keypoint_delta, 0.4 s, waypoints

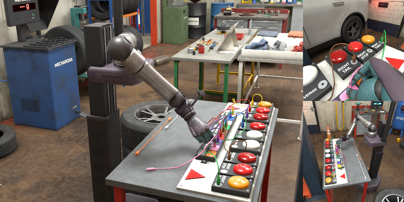R 254 688 1458, 61 79 9, 14 0 -99, 0, tips 15 37 124, 16 56 125, 6 43 73, -10 40 66, -21 39 59. Base. Camera 764, -1 33 94, 100 2 0

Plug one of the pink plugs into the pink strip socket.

R500506506499501501500500492t500514495i502487495m500500495r500500496l501500496 B500500500
